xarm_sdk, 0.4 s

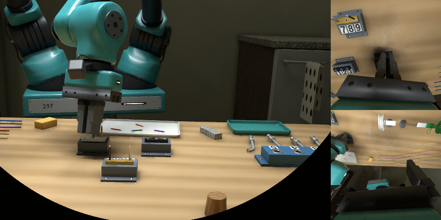R 643 -309 1145, 0 0 -100, 0 -100 0, 94. L 706 -67 874, 22 -14 -97, -53 -85 0, 6. Camera 1346 -107 1067, -93 27 -24, 27 96 3
right.set_servo_cartesian([643.1, -308.9, 1145.0, -180.0, 0.0, 0.0])
right.set_gripper_position(850)
left.set_servo_cartesian([705.7, -66.5, 873.8, -179.8, -15.1, -31.9])
left.set_gripper_position(54)

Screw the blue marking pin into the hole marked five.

right.set_servo_cartesian([643.1, -308.9, 1144.9, -180.0, 0.0, 0.0])
left.set_servo_cartesian([705.8, -58.9, 874.1, -179.9, -15.5, -2.3])
left.set_gripper_position(72)
